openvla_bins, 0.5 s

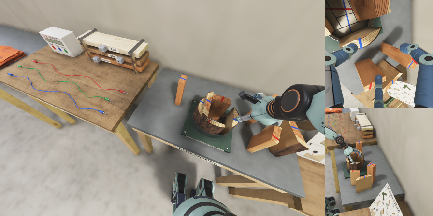R 371 22 472, 27 12 96, 89 -42 -20, 95, tips 0 -56 147, 48 27 147, -48 28 147. Base. Camera 1417, 0 -56 -83

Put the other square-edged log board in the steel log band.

142 134 123 109 118 56 171 128 128 128 128 128 128 128 128 128 128 128 128
